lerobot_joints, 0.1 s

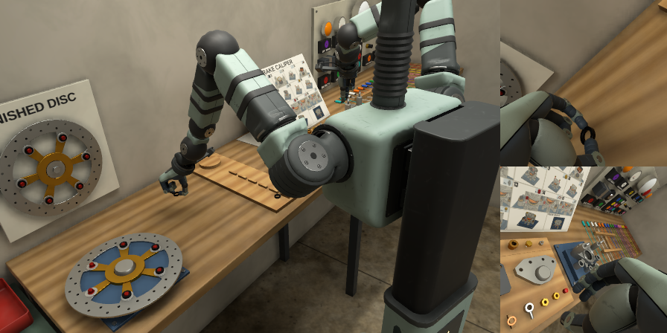R joints 159 25 29 122 68 -11 32, 454 -299 1071, 0 0 -100, 62 -79 0, 23, tips 13 21 104, 20 58 105, 5 57 105, -9 34 55. L joints 134 5 -4 112 17 11 26, 524 315 903, -1 0 -100, -83 -55 1, 8, tips 15 -25 90, 16 -53 92, 6 -38 53, -8 -36 47. Torso joints 723. Base. Camera -409 618 1511, 75 -45 -49, -55 -83 -8
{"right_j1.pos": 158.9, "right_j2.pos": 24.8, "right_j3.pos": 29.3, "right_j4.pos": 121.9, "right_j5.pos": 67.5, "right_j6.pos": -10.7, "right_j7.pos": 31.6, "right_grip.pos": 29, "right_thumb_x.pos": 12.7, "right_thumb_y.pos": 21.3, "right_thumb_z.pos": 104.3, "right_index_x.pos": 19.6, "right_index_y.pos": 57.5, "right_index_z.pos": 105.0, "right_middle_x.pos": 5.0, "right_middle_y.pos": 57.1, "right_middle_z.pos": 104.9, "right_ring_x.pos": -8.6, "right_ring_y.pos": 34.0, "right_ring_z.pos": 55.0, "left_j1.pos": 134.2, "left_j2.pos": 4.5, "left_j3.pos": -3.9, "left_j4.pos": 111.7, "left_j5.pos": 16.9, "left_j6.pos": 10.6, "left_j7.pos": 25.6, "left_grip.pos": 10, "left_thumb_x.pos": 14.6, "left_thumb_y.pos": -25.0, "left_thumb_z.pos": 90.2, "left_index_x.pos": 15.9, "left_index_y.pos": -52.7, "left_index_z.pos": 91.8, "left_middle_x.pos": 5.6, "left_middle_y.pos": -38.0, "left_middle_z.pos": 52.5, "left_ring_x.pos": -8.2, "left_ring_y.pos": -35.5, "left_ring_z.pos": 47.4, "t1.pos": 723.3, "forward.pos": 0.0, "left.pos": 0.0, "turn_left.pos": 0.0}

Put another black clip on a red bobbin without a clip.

{"right_j1.pos": 158.9, "right_j2.pos": 24.8, "right_j3.pos": 29.3, "right_j4.pos": 121.9, "right_j5.pos": 67.5, "right_j6.pos": -10.7, "right_j7.pos": 31.6, "right_grip.pos": 29, "right_thumb_x.pos": 12.0, "right_thumb_y.pos": 20.6, "right_thumb_z.pos": 104.5, "right_index_x.pos": 19.6, "right_index_y.pos": 58.4, "right_index_z.pos": 104.6, "right_middle_x.pos": 5.0, "right_middle_y.pos": 57.7, "right_middle_z.pos": 104.9, "right_ring_x.pos": -8.6, "right_ring_y.pos": 34.0, "right_ring_z.pos": 54.9, "left_j1.pos": 136.6, "left_j2.pos": 9.3, "left_j3.pos": -9.0, "left_j4.pos": 116.2, "left_j5.pos": 14.8, "left_j6.pos": 14.2, "left_j7.pos": 22.0, "left_grip.pos": 0, "left_thumb_x.pos": 15.4, "left_thumb_y.pos": -34.0, "left_thumb_z.pos": 86.0, "left_index_x.pos": 17.0, "left_index_y.pos": -43.2, "left_index_z.pos": 87.1, "left_middle_x.pos": 5.7, "left_middle_y.pos": -38.2, "left_middle_z.pos": 52.4, "left_ring_x.pos": -8.2, "left_ring_y.pos": -35.2, "left_ring_z.pos": 47.7, "t1.pos": 723.3, "forward.pos": -0.1, "left.pos": 0.2, "turn_left.pos": 0.0}
